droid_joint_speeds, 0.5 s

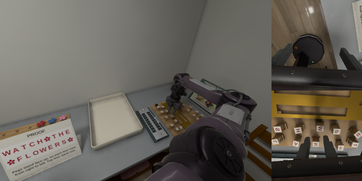R joints -63 74 59 77 -84 -6 -9, 268 -657 84, 0 1 -100, -95 31 0, 30. L joints 154 41 -147 113 -67 37 -172, 443 267 293, 0 0 -100, 67 -75 0, 110. Torso joints 738. Base. Camera 111 -68 667, 54 -61 -58, -75 -66 0

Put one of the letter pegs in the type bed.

[0.12, -0.07, -0.08, -0.08, 0.00, -0.07, 0.06, 0.73, 0.00, 0.00, 0.00, 0.00, 0.00, 0.00, 0.00, 0.00, -0.001, 0.000, 0.000, 0.000]
